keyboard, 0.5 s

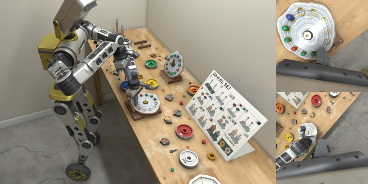R -30 746 947, 29 96 -7, -24 0 -97, 0. L 10 1018 1048, 11 99 -6, -52 1 -85, 0. Base. Camera 1088, 1 66 75, 100 -2 0

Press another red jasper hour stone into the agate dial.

R> f1 w1 q1 z25 L> r23 w4
